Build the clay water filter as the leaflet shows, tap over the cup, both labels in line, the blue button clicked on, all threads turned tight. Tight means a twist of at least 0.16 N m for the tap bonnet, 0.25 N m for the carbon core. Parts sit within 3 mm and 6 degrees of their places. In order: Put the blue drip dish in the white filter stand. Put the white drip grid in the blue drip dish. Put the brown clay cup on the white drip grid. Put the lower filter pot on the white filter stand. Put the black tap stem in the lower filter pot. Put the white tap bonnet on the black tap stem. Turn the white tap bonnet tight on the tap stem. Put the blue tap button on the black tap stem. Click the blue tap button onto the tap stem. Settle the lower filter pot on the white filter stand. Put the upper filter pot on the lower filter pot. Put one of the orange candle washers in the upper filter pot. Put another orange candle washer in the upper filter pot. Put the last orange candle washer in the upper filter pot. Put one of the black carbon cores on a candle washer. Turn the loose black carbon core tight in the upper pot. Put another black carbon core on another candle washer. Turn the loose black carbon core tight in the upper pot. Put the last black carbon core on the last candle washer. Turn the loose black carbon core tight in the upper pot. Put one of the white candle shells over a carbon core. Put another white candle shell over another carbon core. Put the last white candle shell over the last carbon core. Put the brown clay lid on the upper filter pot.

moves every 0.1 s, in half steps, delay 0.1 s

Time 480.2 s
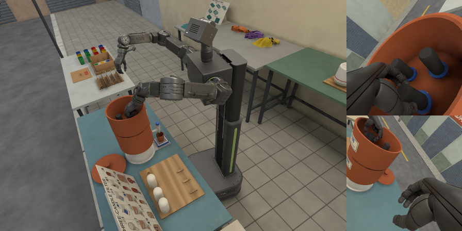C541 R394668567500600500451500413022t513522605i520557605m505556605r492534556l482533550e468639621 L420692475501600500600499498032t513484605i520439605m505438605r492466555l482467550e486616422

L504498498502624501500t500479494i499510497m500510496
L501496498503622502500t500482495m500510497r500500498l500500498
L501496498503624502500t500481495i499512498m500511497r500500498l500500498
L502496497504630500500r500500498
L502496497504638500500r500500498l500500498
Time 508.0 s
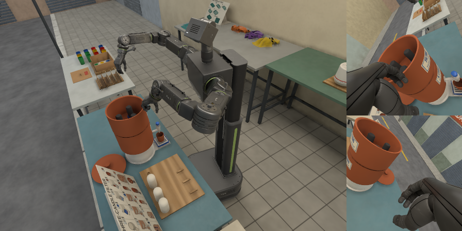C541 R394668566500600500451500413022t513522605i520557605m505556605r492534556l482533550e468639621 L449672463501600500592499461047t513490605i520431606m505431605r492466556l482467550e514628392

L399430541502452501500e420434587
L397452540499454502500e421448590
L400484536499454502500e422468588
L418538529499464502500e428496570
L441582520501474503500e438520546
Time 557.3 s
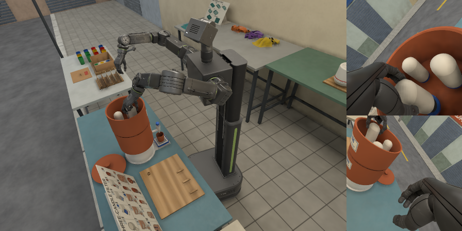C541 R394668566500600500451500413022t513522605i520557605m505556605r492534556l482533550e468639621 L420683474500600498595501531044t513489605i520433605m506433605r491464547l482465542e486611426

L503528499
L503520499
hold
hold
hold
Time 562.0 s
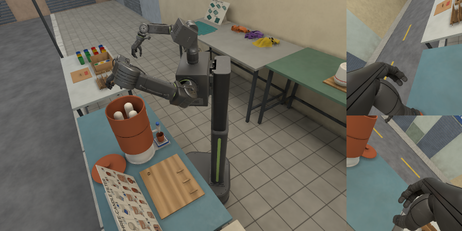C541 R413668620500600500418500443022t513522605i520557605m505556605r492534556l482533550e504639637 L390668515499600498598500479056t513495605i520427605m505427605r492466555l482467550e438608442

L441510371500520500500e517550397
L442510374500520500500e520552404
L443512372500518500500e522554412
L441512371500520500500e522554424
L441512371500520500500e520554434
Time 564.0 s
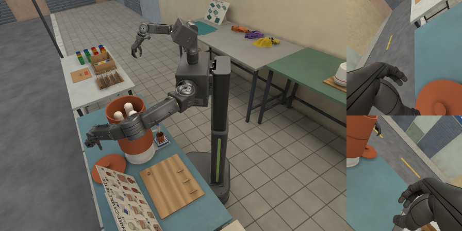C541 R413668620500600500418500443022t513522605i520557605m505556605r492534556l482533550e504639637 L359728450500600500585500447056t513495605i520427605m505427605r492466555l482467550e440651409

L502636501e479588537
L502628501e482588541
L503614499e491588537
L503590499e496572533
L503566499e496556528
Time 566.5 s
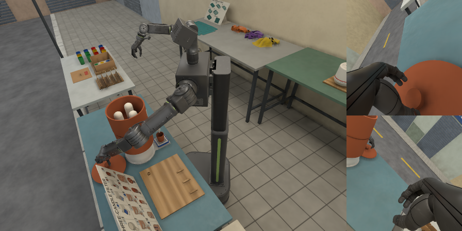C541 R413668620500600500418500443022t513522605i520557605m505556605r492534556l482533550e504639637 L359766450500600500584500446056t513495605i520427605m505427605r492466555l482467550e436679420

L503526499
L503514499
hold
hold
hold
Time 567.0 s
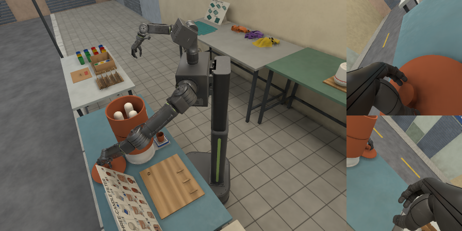C541 R413668620500600500418500443022t513522605i520557605m505556605r492534556l482533550e504639637 L359772450500600500584500446056t513495605i520427605m505427605r492466555l482467550e437684423

Lt500498500i500502500m500503500
Lt500492500i500508500m500508500
Lt500489500i500511500m500512500
Lt500489500i500512500m500512500
Lt500490500i500511500m500511500
Lt500494500i500506500m500505500
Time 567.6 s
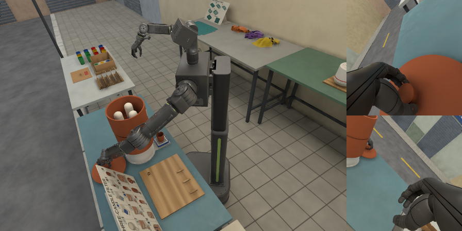C541 R413668620500600500418500443022t513522605i520557605m505556605r492534556l482533550e504639637 L359772450500600500584500446034t513485605i520438606m505438606r492466555l482467550e437684423

Lt500491498i499505499m500505498
Lt503468488i498515495m500515493r500500498l500500498
Lt506451473i497525489m499524487
Lt508448467i497529487m499527485r500500497l501500498
Lt508448466i496531487m499529485l501500498
L502490501r500500498
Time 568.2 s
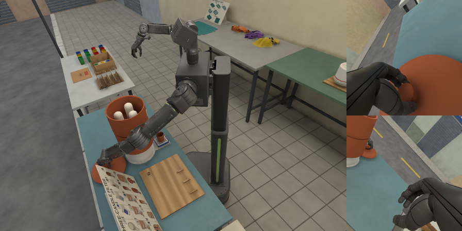C541 R413668620500600500418500443022t513522605i520557605m505556605r492534556l482533550e504639637 L360772450500600500584500446029t513482604i519441605m504441605r492466553l482467548e437684423

L500480500t507452471i497529488m500527487r500500498l500500498
L491466499t505456477i497525490m500524489r500500498l500500498
L478450498t503462484i497521493m500520492r500500498
L465434499t502470489i498517495m503515494r500500498l500499498
L458418500t499477493i502515496m506510496r500499498
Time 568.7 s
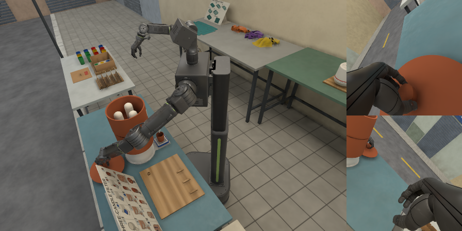C541 R413668620500600500418500443022t513522605i520557605m505556605r492534556l482533550e504639637 L356766450500600500584500446029t517483605i519440606m502443605r492467550l482467545e436681423

L458408500t494481495i500512497m503508497r500499498l500499498
L465402499t496484496i498511497m501509497e481448500
L479390499t499482495r500499499l500499499e490434482
L493376500t502479494i498511497m500511496e498416468
L501362498t505471491i497515496m500515494e505412461
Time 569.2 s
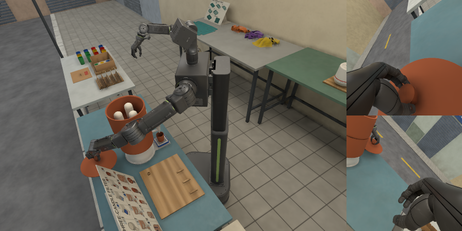C541 R413668620500600500418501443022t513522605i520557605m505556605r492534556l482533550e504639637 L349749450500600500584500446030t509484604i521441606m505440606r492465548l482465543e433673422

L506356499t507459482i497521492m499522490r500499499e512414462
L506352499t508455478i496524491m499524488e513420468
L504350500e516426475
L504348500t508457479e512432481
L504348500t506461482i498522492m501521490e514438485
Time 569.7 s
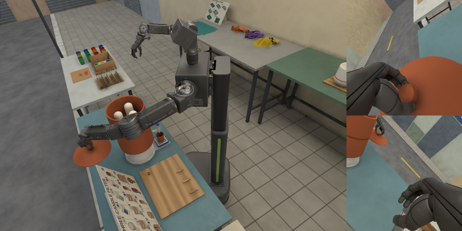C541 R413668620500600500418500443022t513522605i520557605m505556605r492534556l482533550e504639637 L349720449500600500585500447029t512483605i518441605m504441606r492464547l482465543e436655414

L504348500t504465486i499519494m501517492e506442494
L504348500t502469489i500517495m501515494e508444498
L503350502t501472491i499515495m499514494e503446507
L503350502t501475492i499514496m500513495e503448511
L503350502t501477494i498512497m500512496e498448518
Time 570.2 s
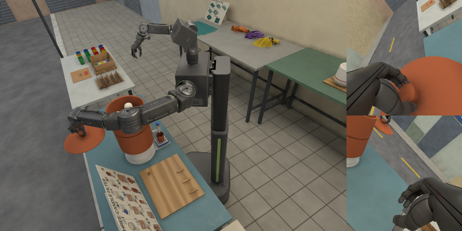C541 R413668620500600500418500443022t513522605i520557605m505556605r492534556l482533550e504639637 L349690449500600500585500447030t512484605i521441605m505441606r492464547l482465543e439643411

L504348500t502479494m500511495e498448522
L510350504t502479495i498511497m500511496e495446527
L517354506t502477494i498512497m500511495e500446526
L539366520500502500500t503470491i497515496m500515494e510448514
L564384533500506500500t504462484i497520493m500519491e526454495
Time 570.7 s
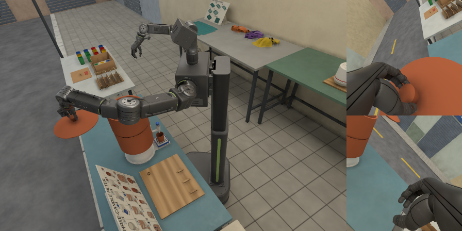C541 R413668620500600500418501443022t513522605i520557605m505556605r492534556l482533550e504639637 L350661450500600501584500447030t512484605i521441606m505441606r492464547l482465543e439632414

L592420548500508500500t505460483i497521493m499520491e541468472
L612456558500510500500e548484457
L623492563500510500500t505462484i496520493m499519491e551498449
L627512565500510500500t505465487i496519494m501518492e547508451
L627524565500510500500t504470490i497517495m501515493e543510458
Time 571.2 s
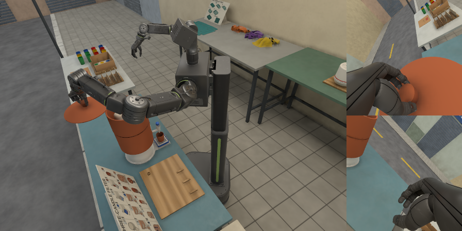C541 R413667620500600500418500443022t513522605i520557605m505556605r492534556l482533550e504639637 L370649460499600500581501442029t512483605i520441606m504441606r492464547l482465543e448626408

L629526566501510498500t503474492i498514496m501513494
L627528568501512498500t502477493i498513496m500512495
L626526567499512497500t501479495i498512497m500510496
L619526562499510497500t501480495i498511497m500510496
L609524556501510498500t502476493i498513496m500512495
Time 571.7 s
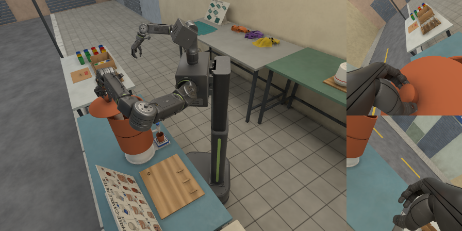C541 R413668620500600500418500443022t513522605i520557605m505556605r492534556l482533550e504639637 L396655474499600500577500436030t513484605i520441606m505441606r492464547l482465543e456628400

L582528542t502472492i498514496m500513495e509500494
L554530527t504463486i497519494m500518492e505502496
L528522512t505457480i497523491m500521489e501502498
L513510506501502498500e498504499
Lm499521490e497500501
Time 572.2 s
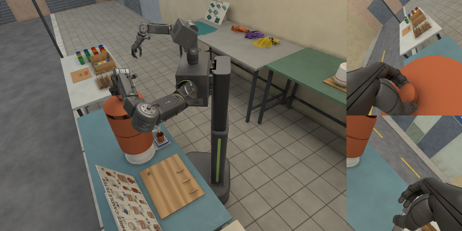C541 R413668620500600500418500443022t513522605i520557605m505556605r492534556l482533550e504639637 L409661481499600500574500433030t514484605i520441606m506442605r492464547l482465543e458629398

Lt504460482i496521492m497520491
Lt503465486i496518494m497517492
Lt503470490i497516495m499515494
Lt502473492i499515496m501513495
Lt501475492i499514496m501512495
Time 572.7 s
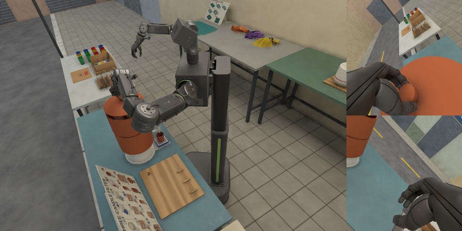C541 R413668620500600500418500443022t513522605i520557605m505556605r492534556l482533550e504639637 L409662481500600500574500433030t514484605i520441606m505442606r492464547l482465543e458629398

L504494498t501476493i498513496
Lt501478494i498512497m500511496
Lt501477494
Lt502473492i498514496m499513495
Lt502468489i497517495m499515493
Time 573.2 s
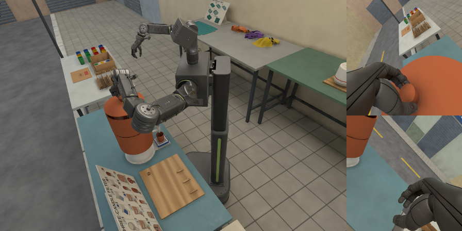C541 R413668620500600500418500443022t513522605i520557605m505556605r492534556l482533550e504639637 L409662481500600500574500433030t513484605i521441606m506441606r492464547l482465543e458630398

Lt503464486i497519494m499517492
Lt503462485i497520493m500519491
L502498501t504461484i497521493
L498508503
L498514503t503464486i496519494m499517493
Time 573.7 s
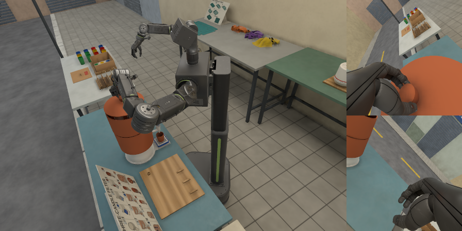C541 R413668620500600500418500443022t513522605i520557605m505556605r492534556l482533550e504639637 L409662481500600500574500433030t513484605i521442606m506442605r492464547l482465543e458630398

L498514503t503468489i497516495m499515494
L502512501t503472491i497514496m499513495
L503510499t503475493i498513496m499512495
L504510498t503477494i497512497m499511496
L503508499t502478495i498511497
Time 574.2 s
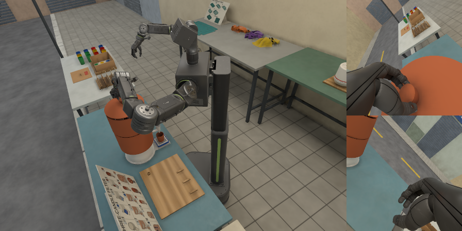C541 R413668620500600500418500443022t513522605i520557605m505556605r492534556l482533550e504639637 L408666482500600500574500433030t513484605i521441606m505441606r492464547l482465543e457631398

L503508499t501479495m500510496
L503506499t501476493i498513496m500511495
L503504499t502473492i498514496m500513495
Lt503465487i497518494m499516493
Lt504459482i497521492m499519491
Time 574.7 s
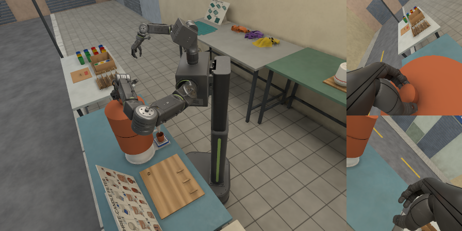C541 R413668620500600500418500443022t513522605i520557605m505556605r492534556l482533550e504639637 L408669482500600500574500433030t513484605i520442606m505442605r492464547l482465543e457632398

hold
L503496499
Lt504462484i497520493
Lt503467488i497517494m501515493
L503494499t503471490i498515495m501514494
L503490499t502473492i498514496m501512495
L503488499t502475492
L504486500t501475493i498513497m500511496
L506484499t501476493
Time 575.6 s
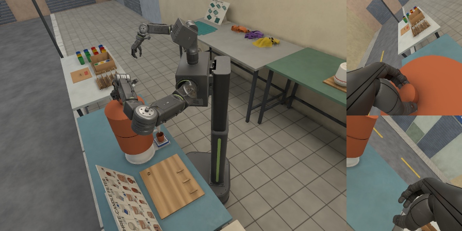C541 R413668620500600500418500443022t513522605i520557605m505556605r492534556l482533550e504639637 L408669482500600500574500433030t513484605i520441605m505442605r492464547l482465543e457632398

L506484499t502473492i498514496m500512495
Li498515496m500513495
L503490499t502472491i497515495m500514494
Lt503466488i497518494m500516493
Lt503466487m499517493
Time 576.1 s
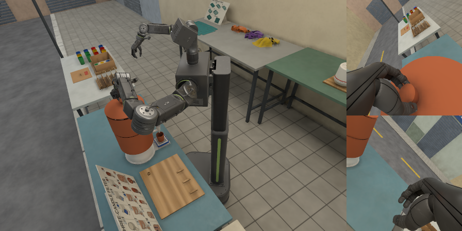C541 R413668620500600500418500443022t513522605i520557605m505556605r492534556l482533550e504639637 L408667482500600500574500433030t513484605i521441606m505441606r492464547l482465543e457631398

Lt503464486i497519493
Lt503466488i497518494
L503496499t503468489m500516494
L504500500500498500500t503469489i498517495m501515494
L504504500t503470490i499516495m501514494
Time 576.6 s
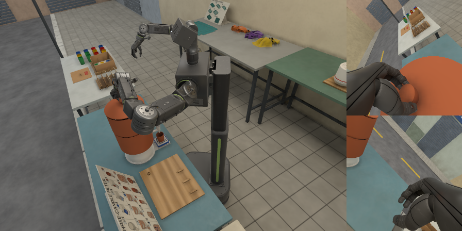C541 R413668620500600500418500443022t513522605i520557605m505556605r492534556l482533550e504639637 L408667482500600500574500433030t513484605i519441606m504442606r492464547l482465543e457631398

L504506500t502471491i499515495
L503504499t502473492i498514496m500513495
Lt502474492m500512495
Li497513496
Lt502475493
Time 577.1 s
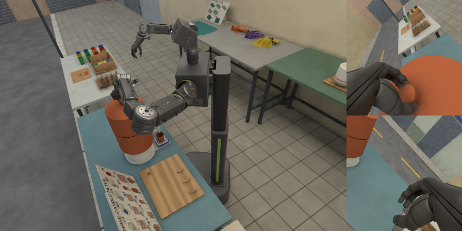C541 R413668620500600500418500443022t513522605i520557605m505556605r492534556l482533550e504639637 L408669482500600500574500433030t513485605i520442605m506442605r492464547l482465543e457632398

Lt502473492m499512495
Lt503470491i498515496m499513495
L504500498t502477494i499511497m500510496
Lt501492499i500504499m501504499
L504500498500498500500t500501500i500499500m501500500
Lt500501500i499499500m500499500
L503500499498500499500t500502500i499498500m500498500
Lt500502500i499498500m500497500
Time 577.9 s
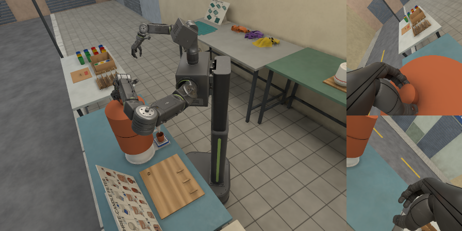C541 R413668620500600500418500443022t513522605i520557605m505556605r492534556l482533550e504639637 L408669482500600500575500434035t513487605i520439606m506440606r492464547l482465543e457632398

Lt500505500i500494500m500494500r500501501l500501501
Lt500507500i500490500m500490500r500502503l500500502
L501494498i500491500m500491500r500501505l500501503
L495472490502498501500t500503500r500501504e506488501
L482450477502496501500l501502504
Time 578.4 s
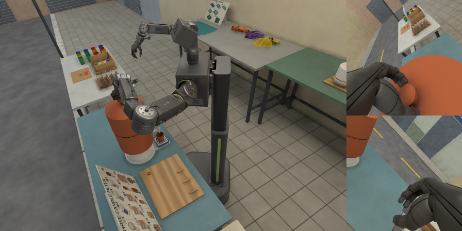C541 R413668620500600500418500443022t513522605i520557605m505556605r492534556l482533550e504639637 L408669482500600500575499433051t513494605i520430606m506430606r492466551l482466545e457632398

L459456453500490500500t500499500r500500502
L437480430500486500500r500500502l500501503
L422504414500482500500
L417514406500480500500r500500502l500500501
L416516405499478502500
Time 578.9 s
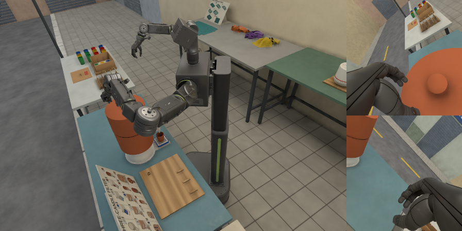C541 R413668620500600500418500443022t513522605i520557605m505556605r492534556l482533550e504639637 L395664468501600501581500441052t513493605i520429606m506429606r492466554l482467549e459634396

L417516406499478502500e499510497
L416516408499480502500
L419514411499480502500
L428512422499482502500
L443510436499486502500
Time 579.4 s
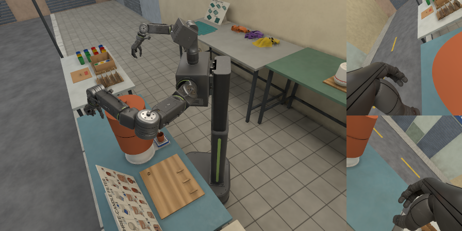C541 R413668620500600500418500443022t513522605i520557605m505556605r492534556l482533550e504639637 L379667451501600501588500452052t513493605i520429606m506429606r492466555l482467550e459636395

L466506460
L484502481497496501500
hold
L503498499
hold
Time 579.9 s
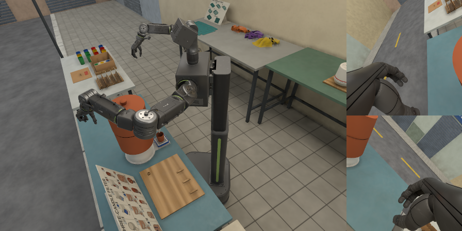C541 R413668620500600500418500443022t513522605i520557605m505556605r492534556l482533550e504639637 L373668444501600500590499457052t513493605i520429606m506429606r492466555l482467550e457636396

hold
hold
hold
hold
hold
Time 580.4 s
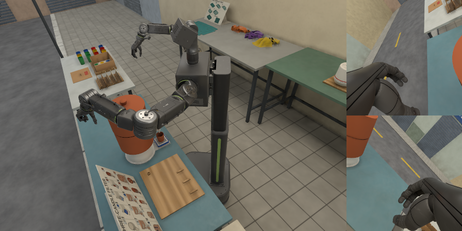C541 R413668620500600500418500443022t513522605i520557605m505556605r492534556l482533550e504639637 L373668444500600500590500457052t513493605i520429606m506429606r492466555l482467550e457636396

hold
hold
hold
hold
hold
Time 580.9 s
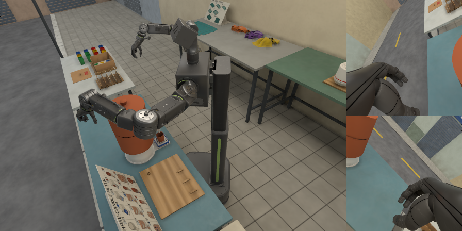C541 R413668620500600500418500443022t513522605i520557605m505556605r492534556l482533550e504639637 L373668444500600500590500457052t513493605i520429606m506429606r492466555l482467550e457636396

done
